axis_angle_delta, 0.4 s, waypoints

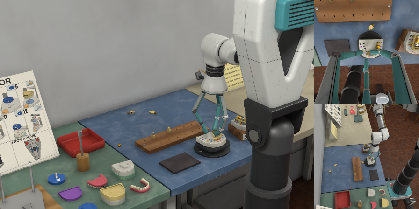R 370 -130 84, 1 0 -100, -51 -86 -1, 26, tips 0 -19 199, 17 10 199, -17 10 199. Base. Camera -753 878 869, 74 -52 -42, -58 -82 -1

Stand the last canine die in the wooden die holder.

position: 5.2 -0.2 0.7; rotation: 0.02 -0.01 -1.00 32.0; gripper: 2.7; thumb: 0.0 0.0 0.0; index: 0.0 0.0 0.0; middle: -0.1 0.0 0.0
base: 0.0 0.0 0.0
